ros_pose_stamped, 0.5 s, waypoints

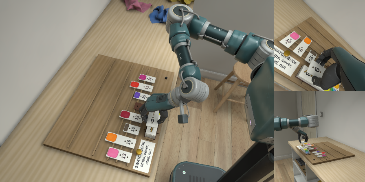R 412 20 106, 0 -2 -100, 100 -6 0, 35, tips 15 22 124, 23 71 125, 6 72 125, -10 43 55, -22 42 51. Base. Camera 442 506 815, 6 -65 -75, -98 -17 7
pose: {position: {x: 0.4116, y: 0.0196, z: 0.1059}, orientation: {x: 0.728, y: 0.685, z: -0.004, w: 0.007}}
gripper: {position: 0.0350}
thumb: {thumb_x: 0.0152, thumb_y: 0.0216, thumb_z: 0.1242}
index: {index_x: 0.0235, index_y: 0.0714, index_z: 0.1251}
middle: {middle_x: 0.0059, middle_y: 0.0718, middle_z: 0.1249}
ring: {ring_x: -0.0099, ring_y: 0.0433, ring_z: 0.0554}
little: {little_x: -0.0218, little_y: 0.0416, little_z: 0.0506}
base: {forward: 0.0000, left: 0.0000, turn_left: 0.000}

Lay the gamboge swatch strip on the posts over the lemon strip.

pose: {position: {x: 0.4081, y: 0.0201, z: 0.0948}, orientation: {x: 0.744, y: 0.668, z: -0.008, w: 0.007}}
gripper: {position: 0.0200}
thumb: {thumb_x: 0.0164, thumb_y: 0.0390, thumb_z: 0.1203}
index: {index_x: 0.0226, index_y: 0.0627, index_z: 0.1233}
middle: {middle_x: 0.0064, middle_y: 0.0643, middle_z: 0.1221}
ring: {ring_x: -0.0103, ring_y: 0.0427, ring_z: 0.0556}
little: {little_x: -0.0211, little_y: 0.0407, little_z: 0.0512}
